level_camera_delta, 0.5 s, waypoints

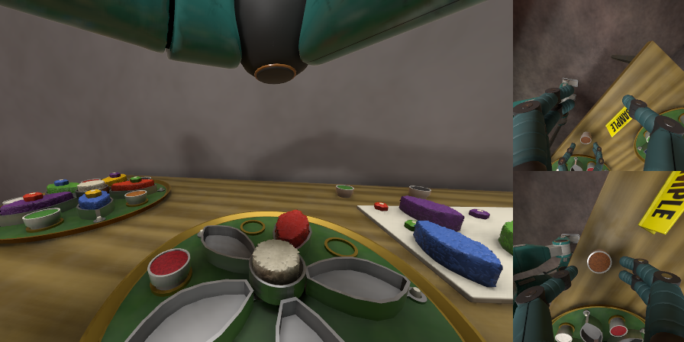R -243 115 60, 0 100 0, -37 0 93, 60, tips 0 -39 145, 12 38 147, -12 38 147. L -481 16 -11, 0 100 -1, -43 0 90, 70, tips 0 44 145, 12 -43 146, -12 -43 147. Base. Camera 169, 0 23 97, 100 0 0

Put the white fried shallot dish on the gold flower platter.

R497523499500500500482t500510500i500491500m500491500 L500500500500500500501t500500500m500499500 B500500500
